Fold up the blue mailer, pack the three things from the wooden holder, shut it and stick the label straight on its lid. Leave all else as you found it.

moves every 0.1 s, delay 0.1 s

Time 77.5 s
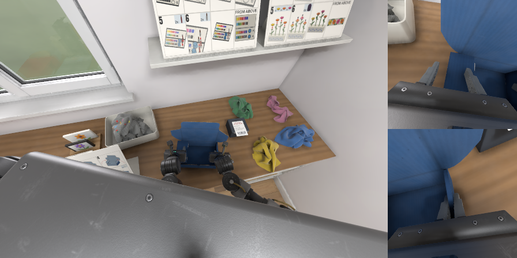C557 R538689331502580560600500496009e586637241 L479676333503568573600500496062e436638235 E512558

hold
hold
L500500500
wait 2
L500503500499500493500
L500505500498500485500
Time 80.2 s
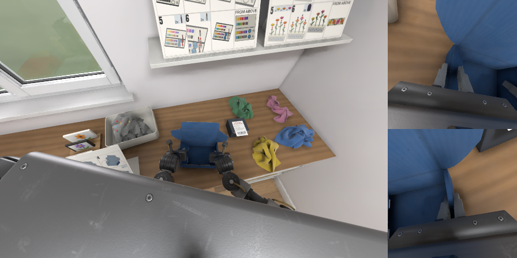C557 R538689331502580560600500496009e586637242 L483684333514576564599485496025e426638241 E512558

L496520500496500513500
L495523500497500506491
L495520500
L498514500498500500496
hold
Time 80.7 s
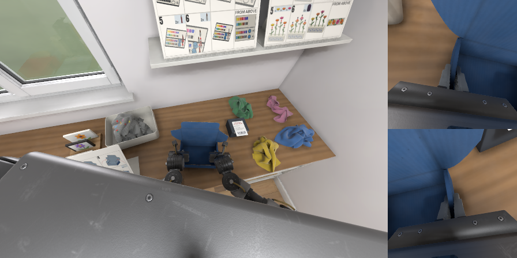C557 R538689331502580560600500496009e586637242 L482690333502579561600500496010e436640245 E512558

L499507501
L499511501
L499516501
L499518501
L499517500
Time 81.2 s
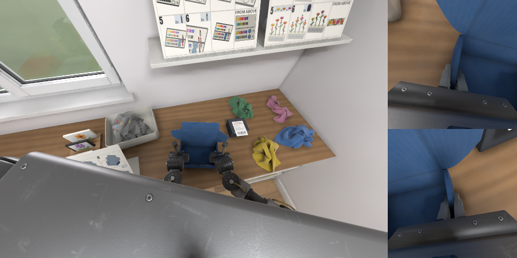C557 R538689331502580560600500497009e586637242 L482693333502579561600500497010e435640245 E512558

L500516500
L500514501500501500495
L500511502501501500495
L500511502502501500495
hold
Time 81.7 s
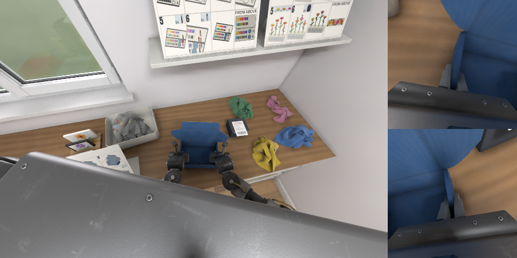C557 R538690331502580560600500496009e586637242 L482694333502581559600500497009e436640246 E512558

hold
hold
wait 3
L500511502502500500531
hold
hold
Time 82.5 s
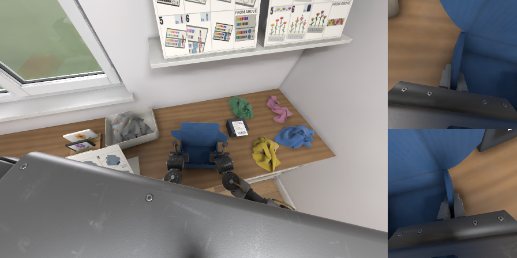C557 R538689331502580560600500496009e586637242 L482694333502581559600500497010e436640246 E512558

hold
hold
hold
L497510503504500505500
L494510503505500511500e509501507
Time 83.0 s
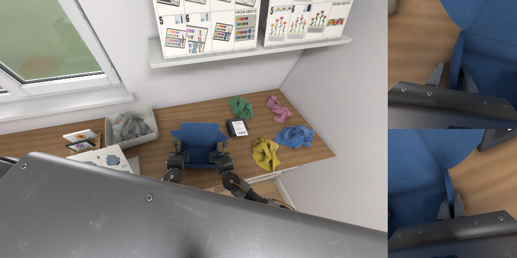C557 R538689331502580560600500496009e586637242 L482695332503582557600499496040e435640245 E512558

L493510502505500513500e511501508
hold
hold
hold
L498505501505499500500
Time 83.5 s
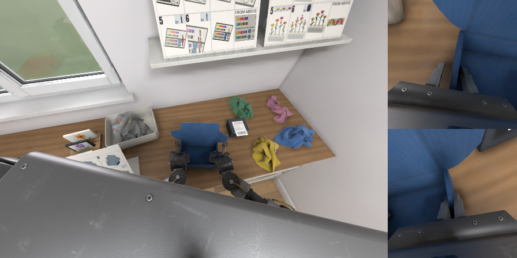C557 R538689331502580560600500496009e586637242 L481695332494581558599511495040e439640248 E512558

L499494500507499497500
L500482497511499494500
L502470493516499492500
L501463488518500492500
L498459485518500495500
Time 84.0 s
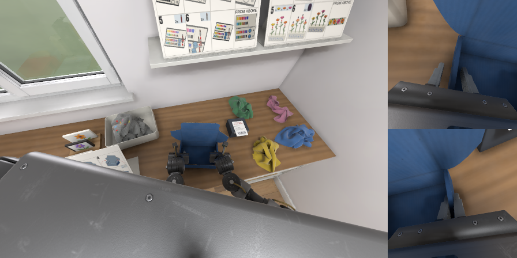C557 R538689330502580560600500497009e586637241 L481688330500575566600504497040e434639242 E512558

L493460490514506497508
L488466501509515498500e443491506
L486472512506523498500
L485475520505527498500
L487477523505527497500
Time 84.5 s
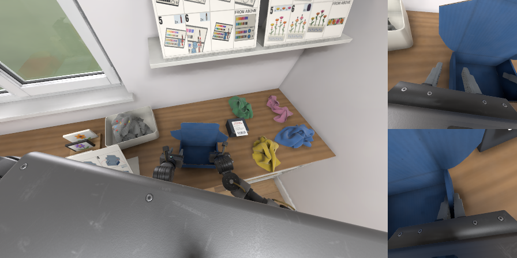C557 R538689331502580560600500497009e586637242 L477670328517560578598499479048e412635240 E512558

L487478524506526497500
L488478524507526497500
L488479524507527496500
L489483519506522497500
L493492510
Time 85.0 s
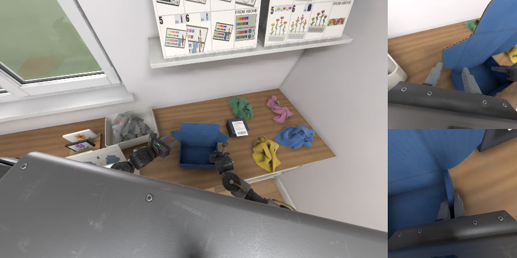C557 R538689331502580560600500497009e586637241 L472658340554549568579500438048e375614268 E512558

L498497503
L500499500500501500500
L500500501
hold
L502503503
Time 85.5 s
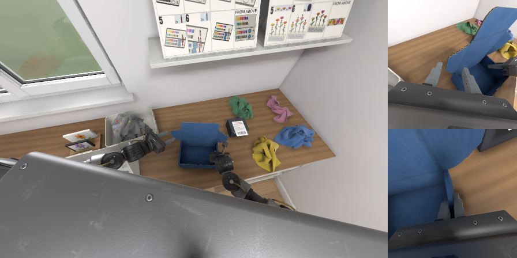C557 R538689331502580560600500497009e586637241 L470656342561547564572500431048e370608273 E512558

L513510514
L525518524500498499500
L527517520500490499500
L520511507500481500500
L511505496500475500500e548541465
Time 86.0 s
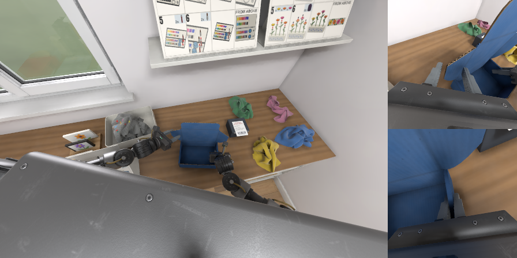C557 R538689330502580560600500497009e586637241 L477662349558546567575500434048e380616274 E512558

L505502492499472500500
L504503492499471500500
L505504494499473500500
L508504494499476500500
L510504495499480500500
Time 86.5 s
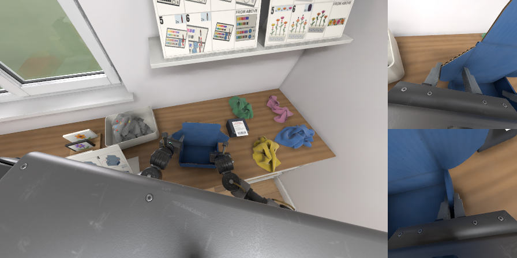C557 R539689331503580560600500495009e586637242 L480663347523547585597500474049e410635255 E512558

L511505496500485500500
L508503496500491500500
L491498485
L474494475500498500500
L475495479
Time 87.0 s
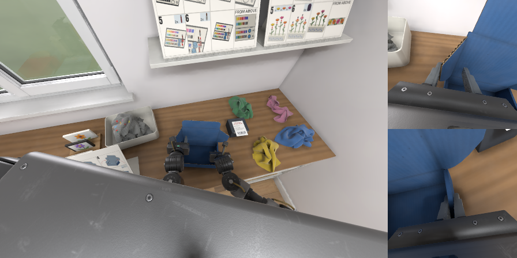C557 R538689331503580560600500496009e585637242 L482664343504547588600500496048e429639246 E512558

hold
hold
hold
hold
hold
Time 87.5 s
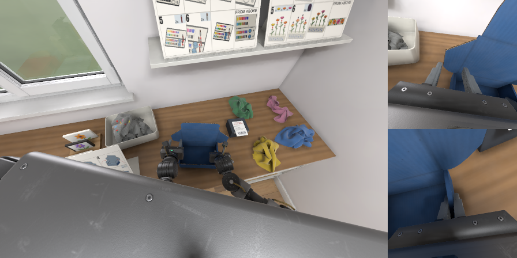C557 R538689330502580560600500496009e586637241 L476662337503547588600500497048e424638241 E512558

L499500500
hold
hold
R499503499499500500531 L481485498501501493500e467493502
R498504498 L461471497502501485500e436484503
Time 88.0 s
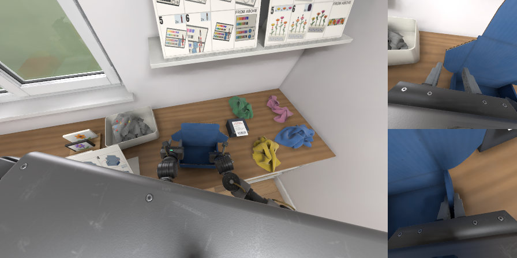C557 R538689331502580560600500496009e586637241 L476662338503547588600500497048e424638241 E512558

R497504498 L446466503501500482500e420475510
R497498499 L444470512499498483497e423470519
R500486497498500500500 L447476522498495486497e432466530
R503475493496500500500 L450482529497493489500e440464536
R505466489495500500500 L451486534495491492500
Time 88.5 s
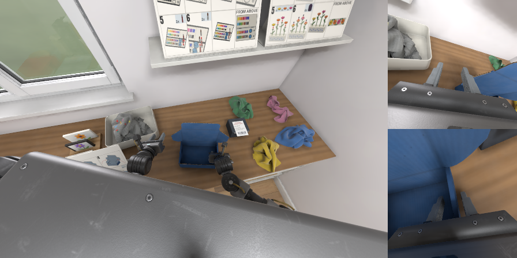C557 R538688329502581559600500497040e587637241 L453648341513545589596474500045e391626248 E512558

R506462486495498499460 L449487535493489493500
R513463492503489496500 L447488535493487495500
R521466500511479492500 L445489534493485497500
R526468504516474488500 L445491530494482499500
R526465506517473485500 L444491528495480501500e479465526
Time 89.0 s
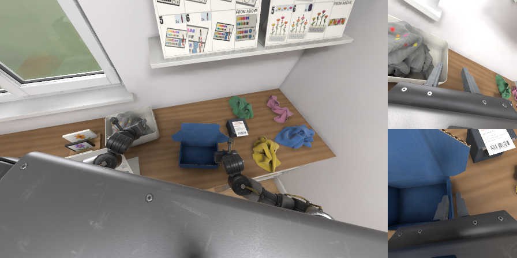C557 R543671325498580560599494511011e601632246 L427642358500553585591465522045e368606266 E512558

R522465508515473483500 L443494525496479502500e485472521
R518465512513473482500 L440495524496477503500e491481515
R515464515513473481500 L439500521496476504500e500497508
R513464517512474480500 L440501519496475504500e510513503
R511465519512475480500 L440503515494473503500
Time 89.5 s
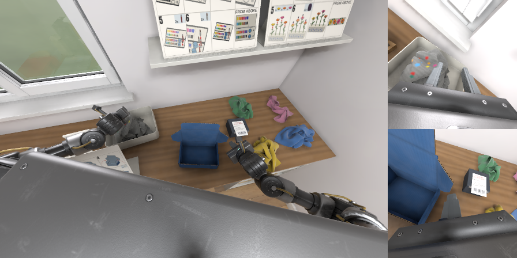C557 R553653330487564576578459548000e624618248 L396639371467558575577471556045e362595276 E512558

R510464523512475479500 L438503512492471502500
R507465527512475478500 L438506508490471500500
R504464530511476477500 L439506506489471498500
R502465532510477476500e514458536 L438509500487470494500
R501467531510479477500e509460535 L437511493486469489500
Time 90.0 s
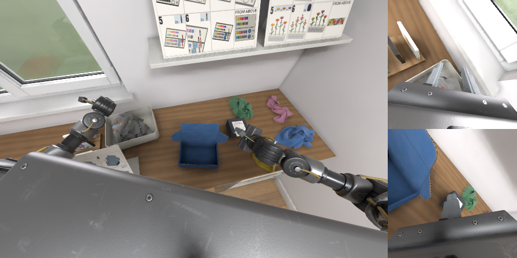C557 R557635343476555580531426560000e638599260 L365641377437565542541483589045e374609281 E512558

R500480520506487485500e504475523 L443516485487471483500
R500491508e501491509 L449519479490473480500
R500498500500499499500e500498502 L456526472494477476500
L461531467498479474500
R500500499 L467537463502481473500
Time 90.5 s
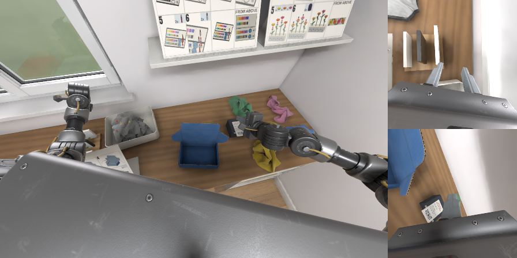C557 R557626351472554580501417556000e640589269 L336650369451587497491498600045e386611296 E512558

L472537464505483475500
L485526476504490484500
L495511490502496494500
hold
hold
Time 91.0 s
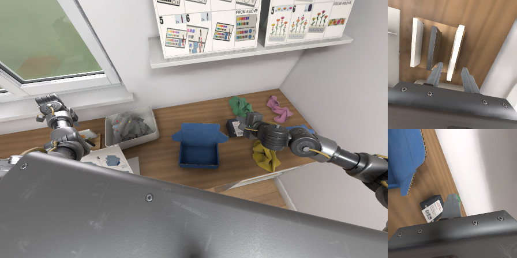C557 R558626351472554580501417556000e641589270 L326663356484599494468501595045e387608301 E512558

hold
hold
L499501500
R500499498
R501499496
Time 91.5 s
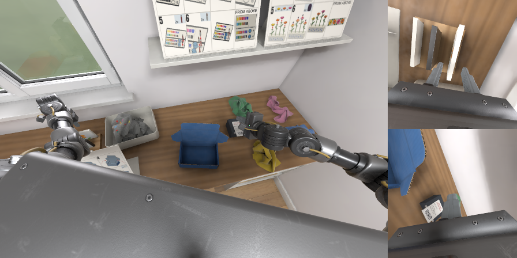C557 R558626351472554580501417556000e640589270 L326663356483598494468500595045e386608301 E512558

hold
R501499498
hold
hold
hold
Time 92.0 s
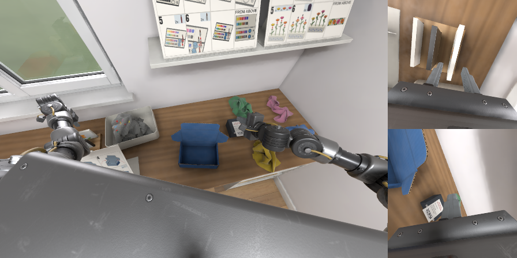C557 R558625350472553580502417556000e641588269 L325663356483598494468500595045e386608301 E512558

L498512499
R500500500 L496524498
L495531497
L494529498501501500460
L496518499501501500460
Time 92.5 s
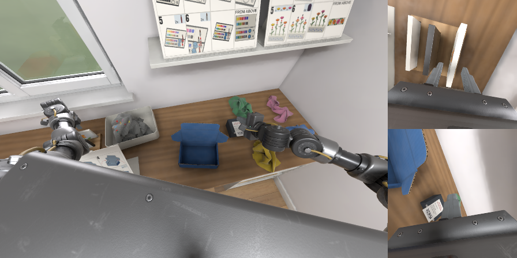C557 R558625350472553580502417556000e640588269 L324671355484598494468501595045e386607302 E512558

L499506499500500500460
L500499500500500500469
hold
hold
L500497499
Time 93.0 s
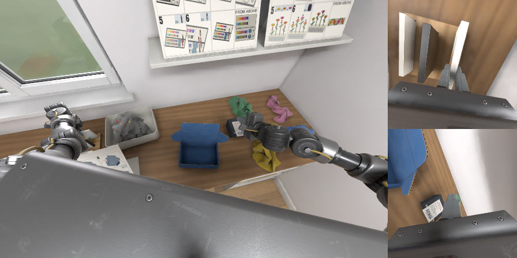C557 R558626350472554580501417556000e641588269 L323676355484599494469500595012e385605303 E512558

L500487499
L501476500499502501500
L506469505495512505500
L512470509490523509500
L517471512487530511500
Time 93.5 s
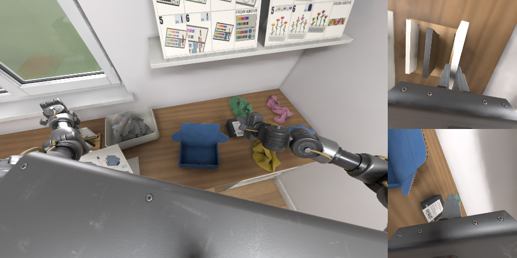C557 R558625350472554580501417556000e641588269 L324668355481598493475502597012e386608301 E512558

L519471513486533512500
L519473511487532512500
L520474510487532512500
L522475508488532513500
L525475508488533513500
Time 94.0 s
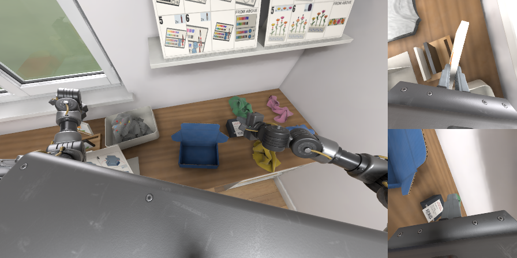C557 R558626350472554580501417556000e641588269 L333654361455589489526524593012e385611295 E512558

L528477506488533513500
L529480505489532513500
L531482503490532513500
L534482502490532513500e493502483
L538483500489533513500e494502483
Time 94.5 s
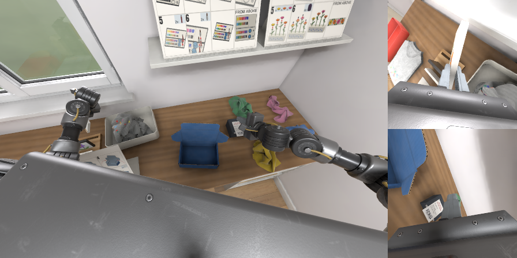C557 R558626350472554580501417556000e641588269 L348643364434575505562551560012e381613285 E512558

L541483499489534513500
L542485497489534513500
L543487495490533512500
L545490492490532512500
L549493490490532512500
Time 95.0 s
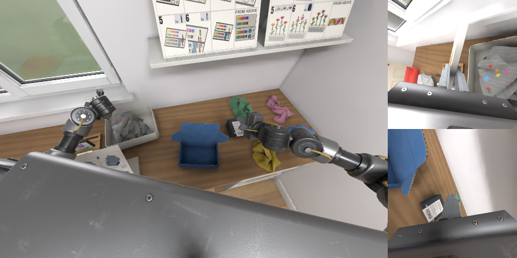C557 R558625350472554580502417556000e640588269 L368635363430563533568572509012e377613276 E512558

L552497487490532512500
L556502483490532511500
L557507479490531509500
L556513476491528507500
L555520474491524505500
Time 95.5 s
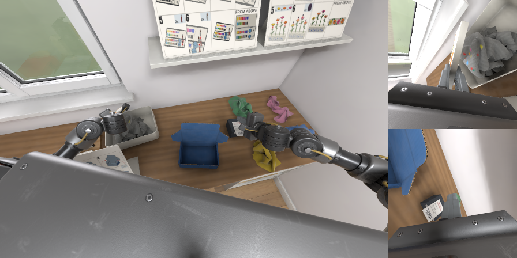C557 R558625350472554580502417556000e641588269 L395635356444558559544581462012e373611271 E512558

L553525472491521503500e512512498
L552528471491518501500e516516496
L550528469491516499500
L549526468492515498500
L548524466492515497500
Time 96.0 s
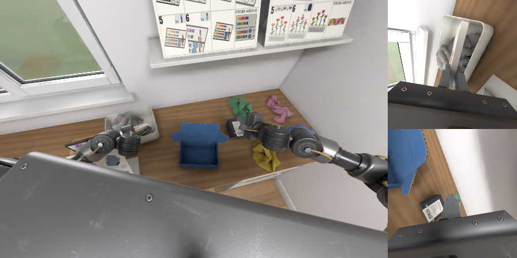C557 R558625350472554580501417556000e641588269 L422647341464565566522575438012e379616270 E512558

L547520466493515497500
L548516466493514496500
L551511469494514494500
L555507472495514493500
L560501481497513492500
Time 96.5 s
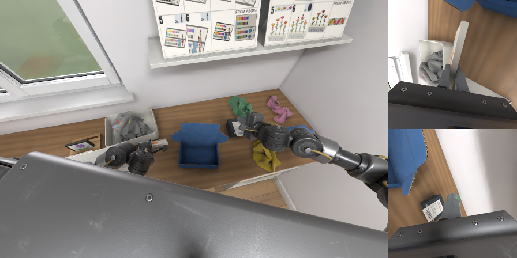C557 R558625350472554580501417556000e641588269 L446656324485575564509566425012e388624267 E512558

L562497490499511491500
L564495500499509491500
L563496505498509492500
L564500509496509494500
L565503512495509495500
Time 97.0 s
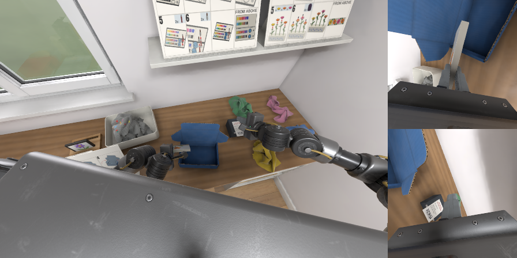C557 R558625350472554580502417556000e640588269 L477656320508578562504562422012e408633270 E512558

L563507514493507497500e557509512
L556509515492506498500e553506510
L536507510495504498500e534502506
L514502504498502499500e512501504
L500500500e500500501
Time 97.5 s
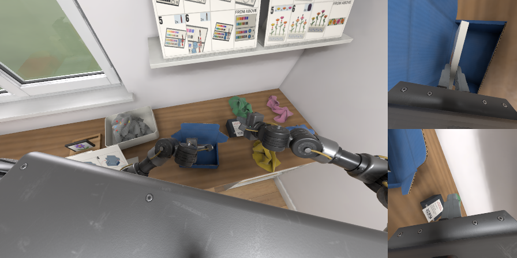C557 R558626350472554580502417556000e640588269 L505659326519584552497553415012e433637275 E512558

hold
hold
hold
hold
hold
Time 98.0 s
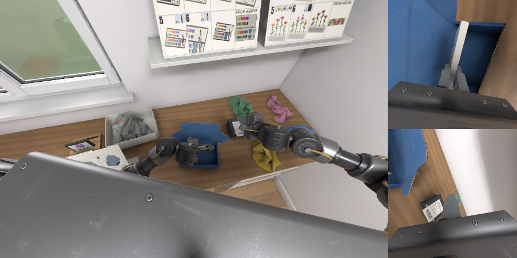C557 R558625350472554580501417556000e641588269 L506659326519584551497553415012e433637276 E512558

L500499500
hold
hold
hold
L505507499504500499500
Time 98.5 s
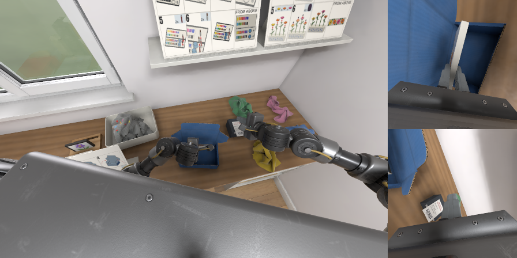C557 R558625350472554580501417556000e641588269 L506659327519584551497553415012e434637276 E512558

L507515499508500499500
L504521502508500500500
L503523504504500500500
L503523504500500500500e507468552
L503522505497500500500
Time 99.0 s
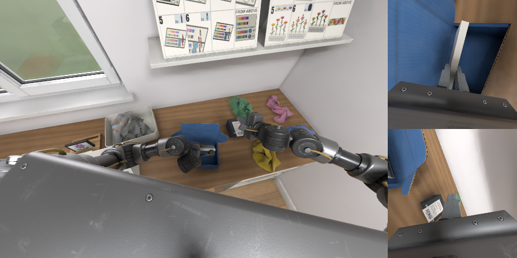C557 R558626350472554580501417556000e641588268 L509666326520578560497561421012e431626303 E512558

L501521508493500500500
L500520510491500500500
L499519510
L500516508497500500540
L500509504499500500540
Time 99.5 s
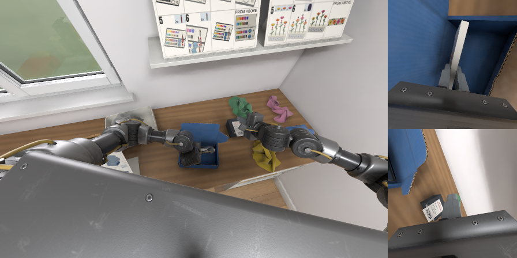C557 R558625350472554580501417556000e640588269 L509677331519583552498554416012e434611322 E512558

L500503501500500500540
L500500499500500500540
L500499500500500500540
hold
hold
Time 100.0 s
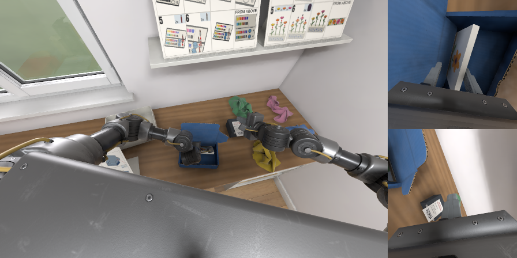C557 R558625350472553580502417556000e640588269 L509679332519583552498553415058e435608325 E512558

hold
L500501500499500500514
L499504499496500500500
L499508499492500500500
L499510500490500500500
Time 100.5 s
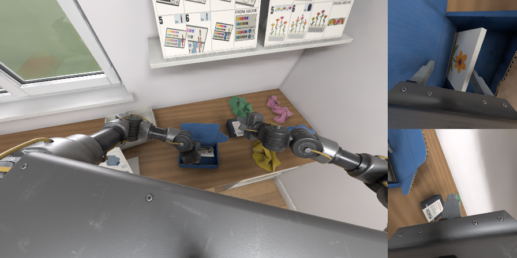C557 R558625350472553580502417556000e640588269 L509680332519585550498551414084e435608325 E512558

L500512500489500500500
L500517496487500500500
L500523493485501501500
L500524494486500501500
L500521495489500500500
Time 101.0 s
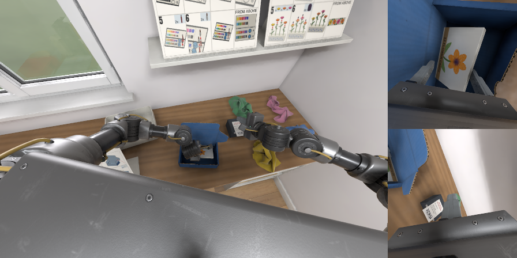C557 R558625350472554580502417556000e640588269 L509688331519593531497532405084e434609324 E512558

L499513495493500500500
L499504494
L500500496499500500500
hold
hold
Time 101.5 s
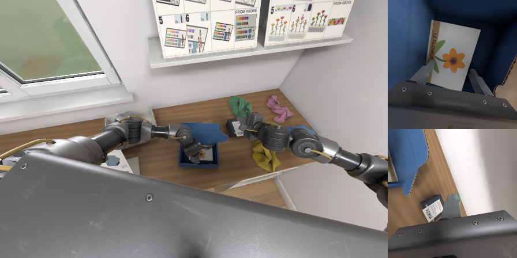C557 R558625350472554580501417556000e641588269 L509694328518596520497521402083e435610323 E512558

hold
L496479496498500500500
L490460493497498499500e492487511
L477460495500487494500
L465473497504475490500
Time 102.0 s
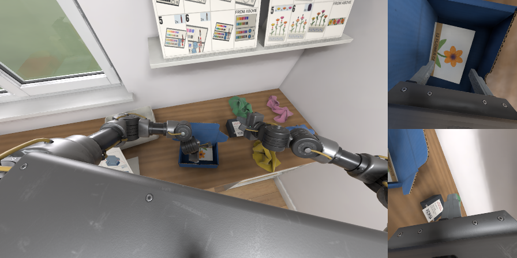C557 R558626350472553580502417556000e640588269 L507684326520596519500519402083e433608325 E512558

L457481497506469488500
L455481498507467487463
L451481499507466488500
L447481501506464489500
L445483507505465490500e449490477
